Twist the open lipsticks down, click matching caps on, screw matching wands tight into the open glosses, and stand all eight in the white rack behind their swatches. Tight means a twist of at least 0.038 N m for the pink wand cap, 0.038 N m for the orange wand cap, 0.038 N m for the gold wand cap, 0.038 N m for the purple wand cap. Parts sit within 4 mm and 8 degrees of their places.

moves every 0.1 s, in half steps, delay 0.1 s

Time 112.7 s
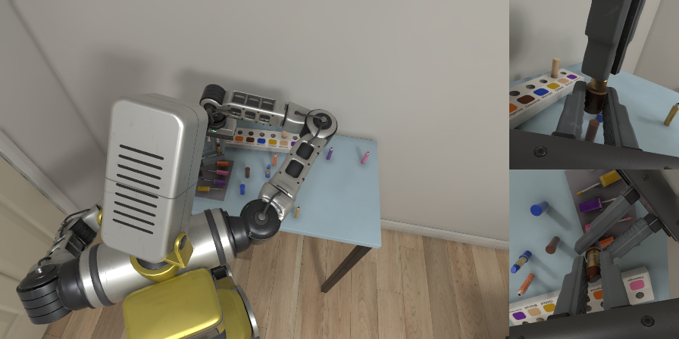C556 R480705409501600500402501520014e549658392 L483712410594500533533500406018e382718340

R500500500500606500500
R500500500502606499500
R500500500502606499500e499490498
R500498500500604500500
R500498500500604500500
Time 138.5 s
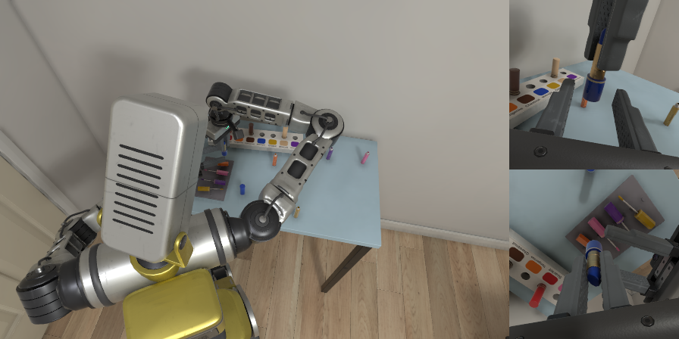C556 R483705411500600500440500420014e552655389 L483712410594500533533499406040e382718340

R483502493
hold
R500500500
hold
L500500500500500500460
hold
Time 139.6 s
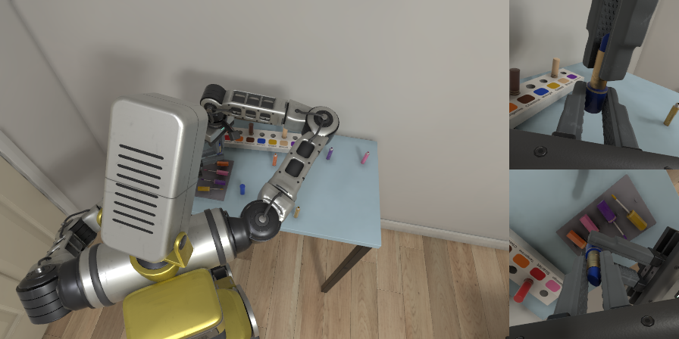C556 R480705409500600500442500419014e549654391 L483712410594500533533499406018e382718340

R500500500502602499500
R500500500502604499500
R500500500500604500500
R500500500500606500500e497488499
R500500500500606500500
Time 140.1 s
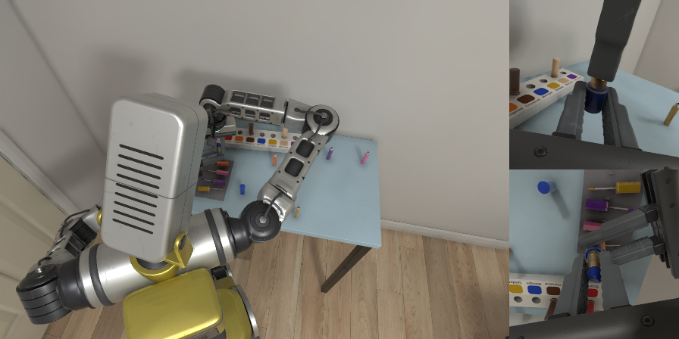C556 R480705409501600501400501491014e549653391 L483712410594500533533499406018e382718340

R500500500500606500500
R501500502500606500500
R500500500502604499500 L500500500
R500500500502604499500e497490499
R500500500502606499500
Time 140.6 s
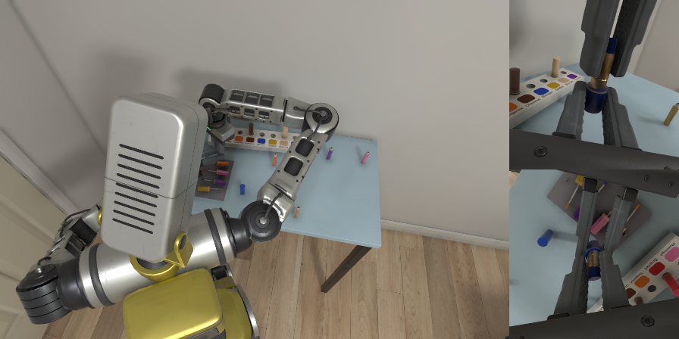C556 R480705410502600500437501577014e549651390 L483712410594500533533499406018e382718340

R500498500500606500500
R500500500502606499500
R500500500502604499500e499486496
R500500500502604499500
R500498500500606500500
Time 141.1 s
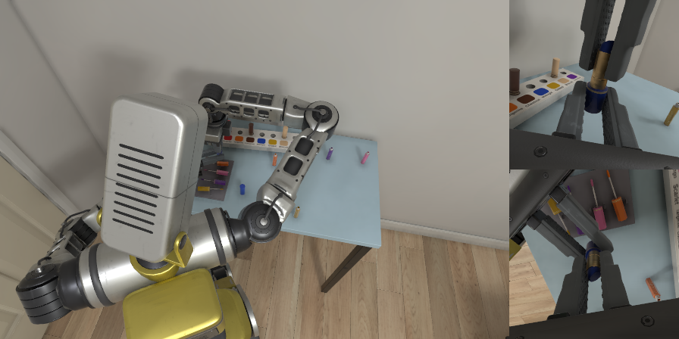C556 R480705410502600499528500596014e548649390 L483712410594500533533500406018e382718340

R500500500500606500500
R500500500502606499500
R500500500502606499500e501488496
R500500500500604500500
R500498500500604500500
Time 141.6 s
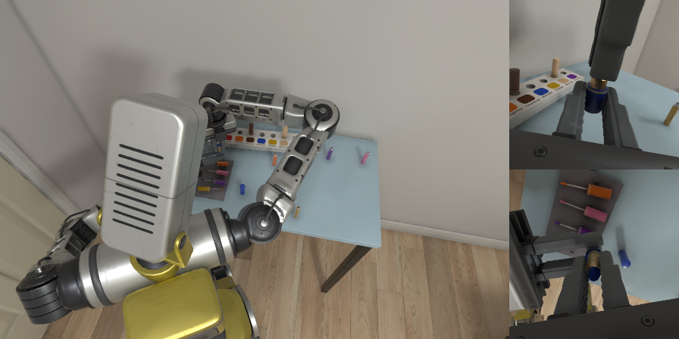C556 R480705410501600499592499540014e548647389 L483712410594500533533500406018e382718340

R500498500500606500500
R500500500500606500500e501488496
R500500500500606500500
R500500500502604499500
R500500500500604500500
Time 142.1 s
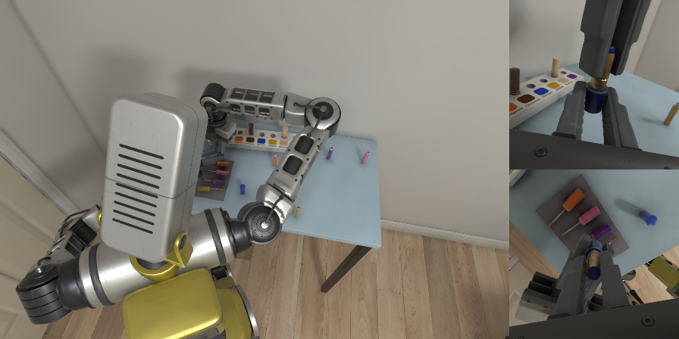C556 R480705410500600499579499439014e548644388 L483712410594500533533499406018e382718340

R500498500500600500500e498484494
R500498500500572500500
R500500500502540499510
R500500500500516500509
hold
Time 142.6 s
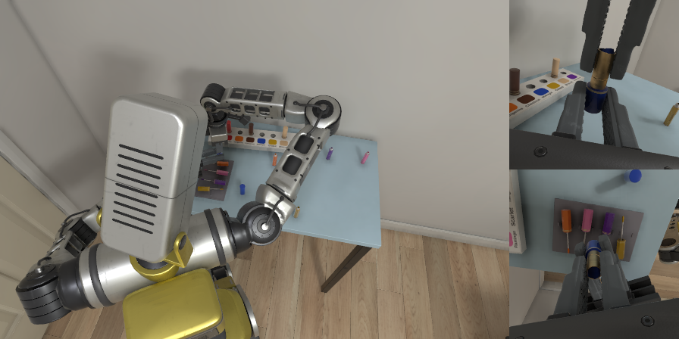C556 R480705410500600500519500402021e548642387 L483712410594500533533500406018e382718340

R500500500500500500500
R500500500500494500500
R500500500500460500500
R500500500500422500500
R500500500500404500500
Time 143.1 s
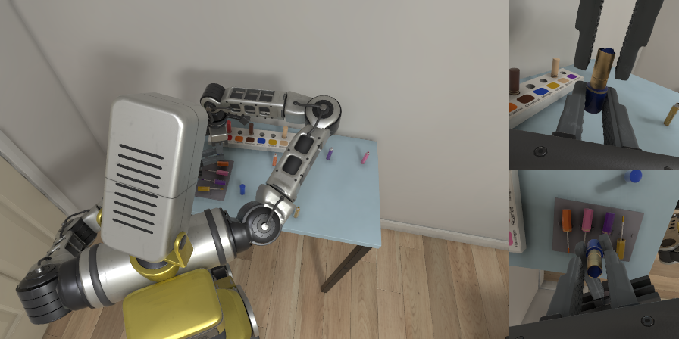C556 R480705410500600499528499404023e548642388 L483712410594500533533499406018e382718340

R500500500498402501500
R500500500498402501500
R500500500500402500500e499504503
R500500500500402500500
R500500500500402500500
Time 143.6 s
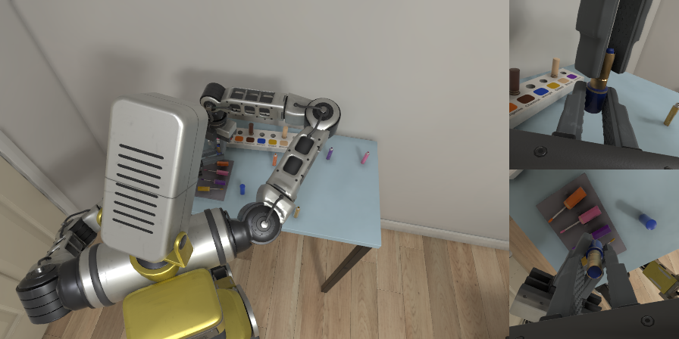C556 R480705410500600499592499462023e548645389 L483712410594500533533499406018e382718340

R500500500498402501500
R500500500498402501500e499504503
R500500500500402500500
R498500501500402500500
R500502500498400501500
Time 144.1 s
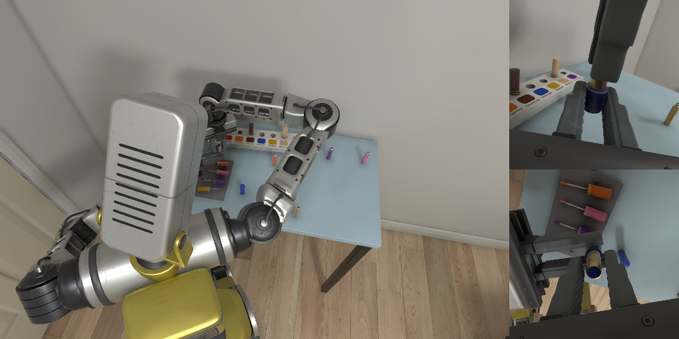C556 R480705410501600499587499549023e548647390 L483712410594500533533500406018e382718340

R500500500498400501500
R500500500498402501500e500502500
R500500500500410500500
R500500500500442500500
hold
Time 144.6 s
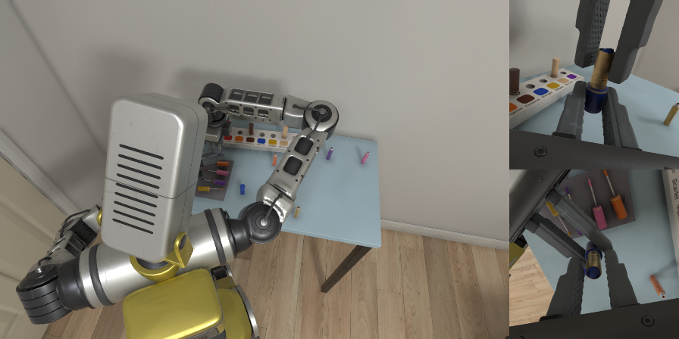C556 R480705410502600499517500599023e548649390 L483712410594500533533499406018e382718340

hold
R500500500500500500500
hold
hold
R500500500500500500488
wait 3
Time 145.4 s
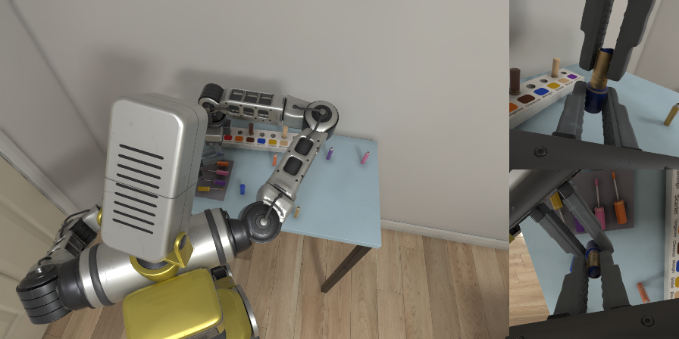C556 R480705410502600499507500600014e548649390 L483712411594500533533499406018e382718340

R500500500500508500500
R500500500500540500500
R500500500500576500500
R500500500502594499500e501490497
R498500501502598499500
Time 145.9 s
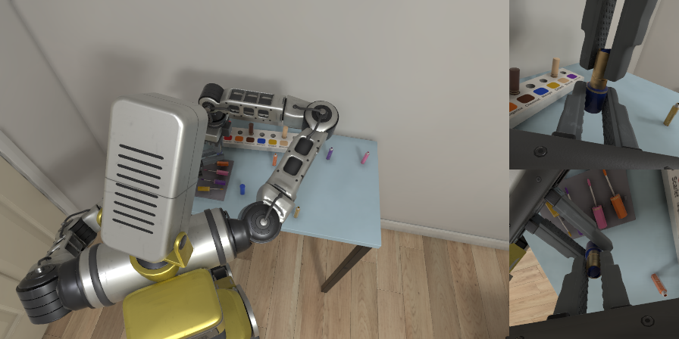C556 R480705410502600499535500594014e548649390 L483712410594500533533499406018e382718340

R500500500502598499500
R500500500500598500500
R500500500500598500500e501488496
R500500500502600499500
R500498500502600499500
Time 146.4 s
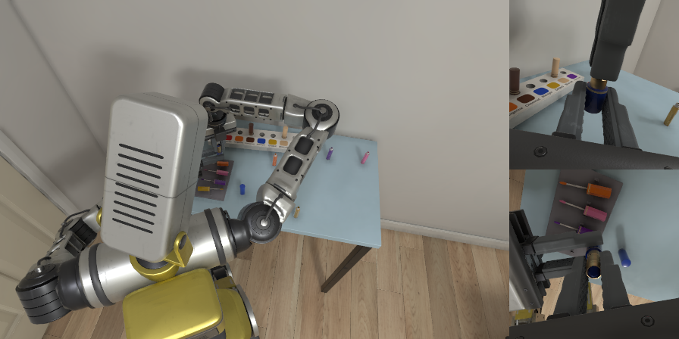C556 R480705410501600498595499531014e548647389 L483712410594500533533499406018e382718340

R500500500502598499500
R500500500502598499500
R500500500500598500500e501490496
R500500500500598500500
R500500500502598499500
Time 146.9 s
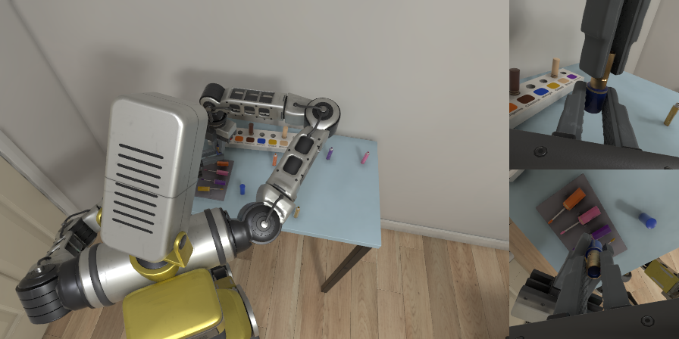C556 R480705410500600499583499444014e548645389 L483712410594500533533499406018e382718340

R500500500502598499500e499488496
R500500500500592500500
R498500501501560502500
hold
R501500502500504500500
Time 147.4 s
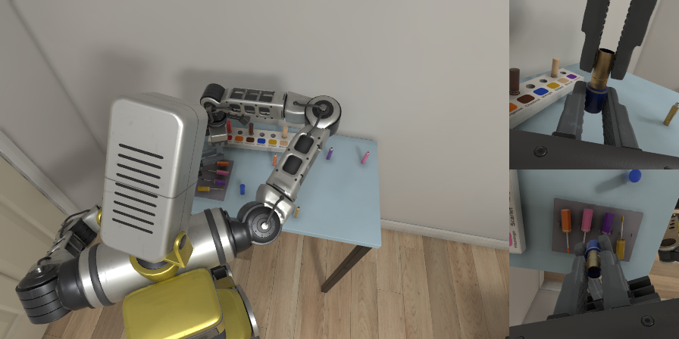C556 R480705410500600499518499402014e548642388 L483712410594500533533499406018e382718340

hold
R500500500500500500516
hold
hold
hold
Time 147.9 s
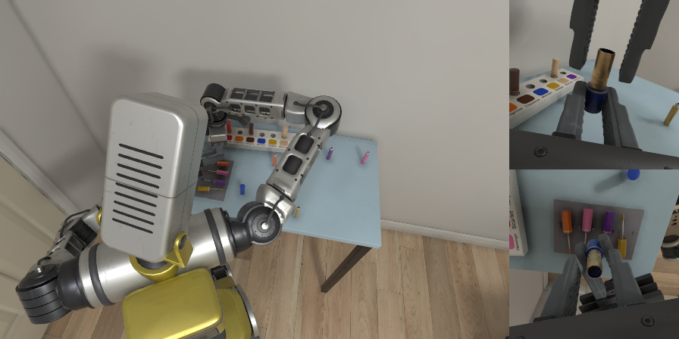C556 R480705410499600499517499401030e548642388 L483712410594500533533499406018e382718340

R504500499500498500500 L496500499
R515504489500490500500 L480500492
R531512473500478500500 L463500483
R552522455500460500500 L458500481
R567534443502444499500 L463500483
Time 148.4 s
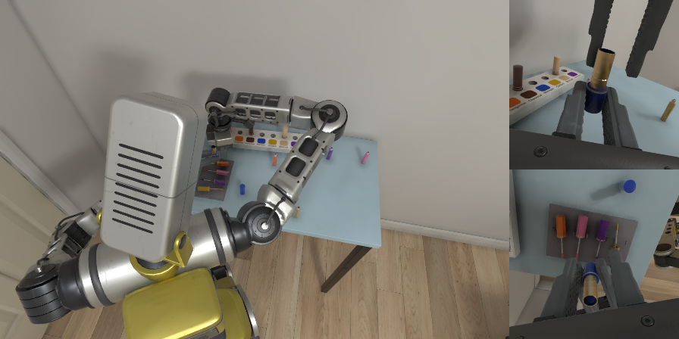C556 R484707406500600499528500404030e552644386 L478712408594500533533499406018e378718337

R567558443500430500500 L480500490
R557582451500424500500
R536588469500436500500
R518580483500456500500
R506560494499476498500
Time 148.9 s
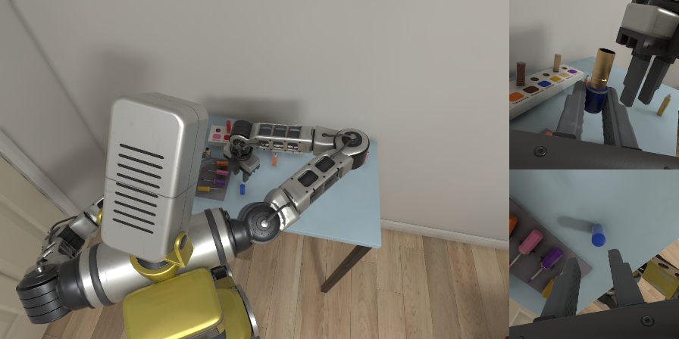C556 R499725394499600500577500436030e567658375 L474712406594500533533499406018e374719334

R504540499
R500520500
hold
hold
hold
R502518499
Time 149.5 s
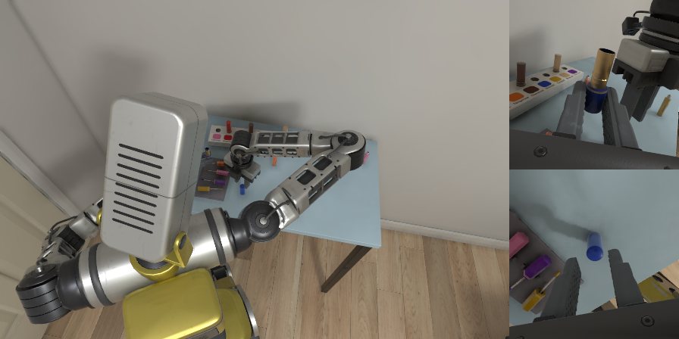C556 R499732393500600500581500441030e567660376 L474712406594500533533499406018e374719334

R502536499
R502544499501500502500e501522502
R500542500
R500534500
R498522501
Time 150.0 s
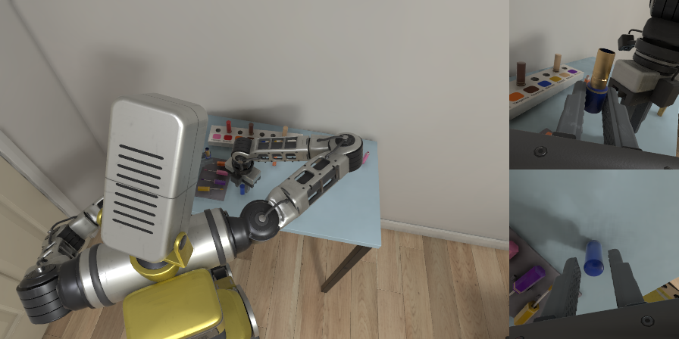C556 R499741393499600500581500441030e567664377 L474712406594500533533499406018e374719335

R500512500
R500506500500500500470
hold
hold
hold
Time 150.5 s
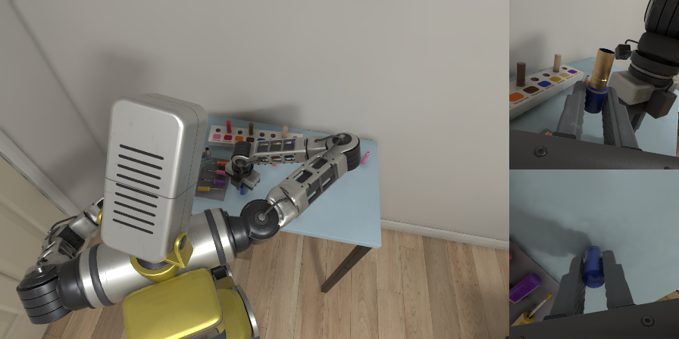C556 R499744393499600500581500441018e566664378 L474712406594500533533499406018e374719335

R500496500
R500478500
R499452503
R487420513
R474396524499496498500
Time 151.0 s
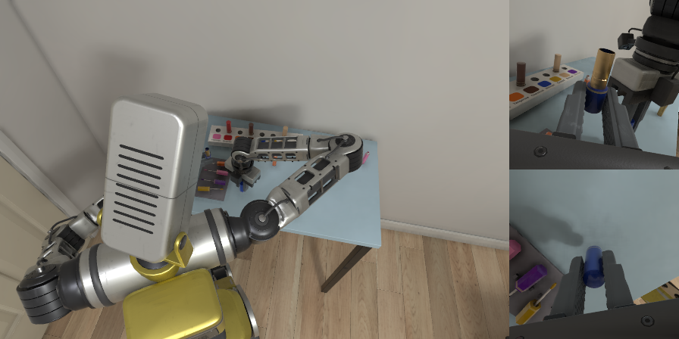C556 R499737394499600500581501441018e567664377 L474712406594500533533499406018e374719335

R460382532499494498500
R454378539499494498500e458444533
R451378542e452440533
R451380542500496500500e448440528 L503500501
R454394539500494500500e449448524 L520500508501500502500
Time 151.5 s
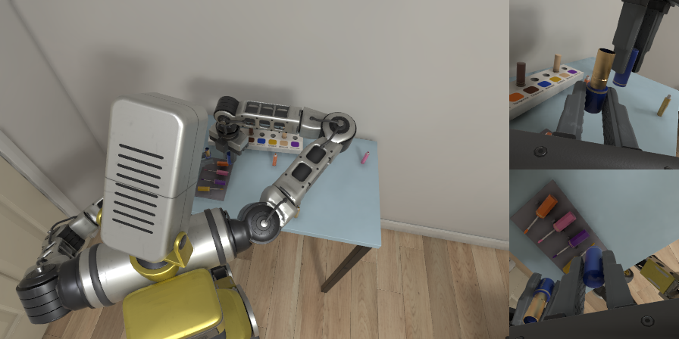C556 R488705403500600500583500444018e559652383 L474712406594500533533499406018e374719334

R460416532e454458520 L537500517
R474464522500496500500 L542500519
R487504513 L537500517
R496518506 L520500510
R497510503 L508500504
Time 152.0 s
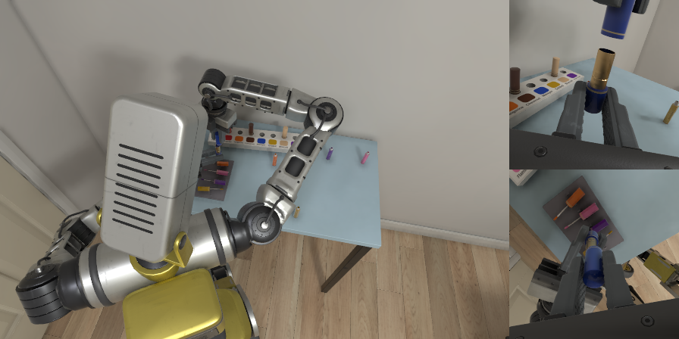C556 R480693409500600500585499448018e549643388 L483712410594500533533500406018e381718339

R498504501
hold
hold
R500502500
R500504500
R500506500
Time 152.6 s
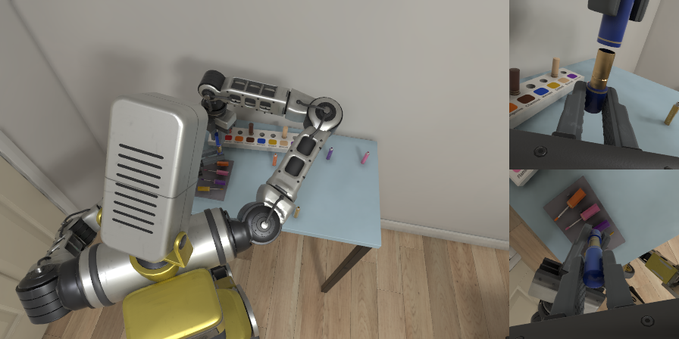C556 R480694410500600500585500448018e549644388 L483712410594500533533500406018e382718340

R500510500
R500512500
R500512500
R500510500
R500510500
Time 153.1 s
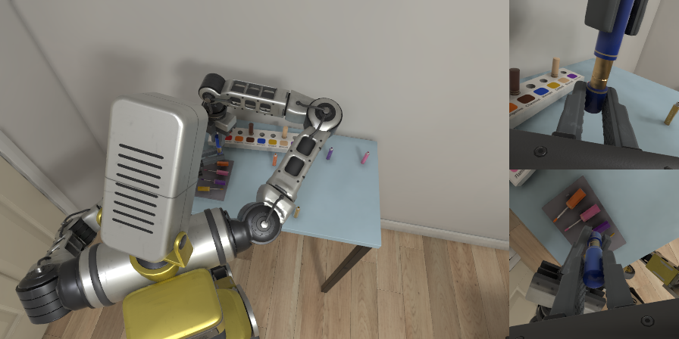C556 R480697410500600500585500448018e549645388 L483712410594500533533500406018e382718340

R500512500
R500512500
R500512500
R500512500
R500512500
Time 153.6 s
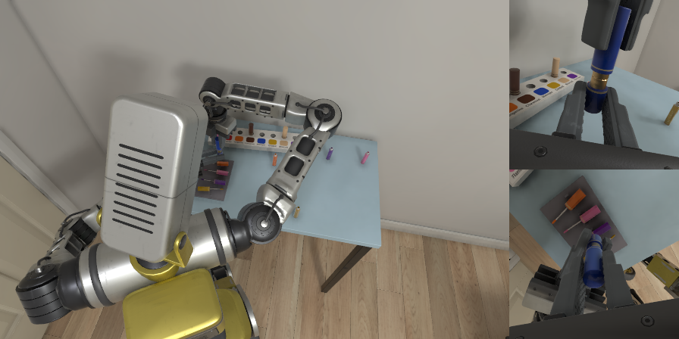C556 R480700410500600500585500448018e549646389 L483712410594500533533500406018e382718340

R502512499
R502512499
R500510500
hold
hold
